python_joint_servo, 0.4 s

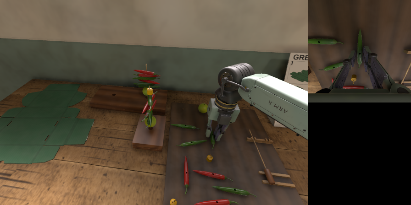R joints 81 107 -85 115 -72 88 35, 632 -157 895, 0 0 -100, -1 -100 0, 21. Torso joints 619. Base. Camera 240 12 1358, 75 11 -65, 15 -99 0
arm.servo_j([1.407, 1.866, -1.480, 2.001, -1.261, 1.531, 0.614])
arm.gripper.move(0.021)
torso.move(0.619)
base.move(0.000, 0.000, 0.000)

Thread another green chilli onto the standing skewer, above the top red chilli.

arm.servo_j([1.406, 1.859, -1.492, 2.005, -1.273, 1.522, 0.616])
